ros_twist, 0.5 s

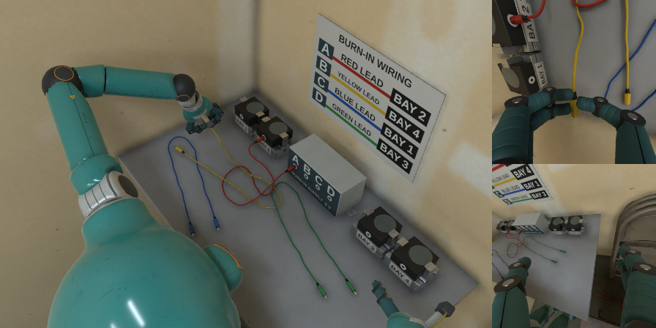R 358 -314 301, 63 38 -68, 25 -93 -28, 126, tips 0 -75 146, 12 74 147, -12 74 147. L 445 508 98, 39 15 -91, -92 10 -38, 4, tips 0 12 129, 12 -9 130, -12 -10 131. Base. Camera -119 -468 1148, 40 55 -74, 81 -59 0

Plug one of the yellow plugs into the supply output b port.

right_twist: {linear: {x: 0.000, y: 0.000, z: 0.000}, angular: {x: 0.00, y: 0.00, z: 0.00}}
right_gripper: {position: 0.126}
right_thumb: {thumb_x: 0.000, thumb_y: 0.000, thumb_z: 0.000}
right_index: {index_x: 0.000, index_y: 0.000, index_z: 0.000}
right_middle: {middle_x: 0.000, middle_y: 0.000, middle_z: 0.000}
left_twist: {linear: {x: 0.047, y: -0.203, z: 0.009}, angular: {x: 0.67, y: -0.35, z: -0.86}}
left_gripper: {position: 0.000}
left_thumb: {thumb_x: 0.000, thumb_y: 0.000, thumb_z: 0.000}
left_index: {index_x: 0.000, index_y: 0.000, index_z: 0.000}
left_middle: {middle_x: 0.000, middle_y: 0.000, middle_z: 0.000}
cmd_vel: {linear: {x: 0.000, y: 0.000}, angular: {z: 0.000}}
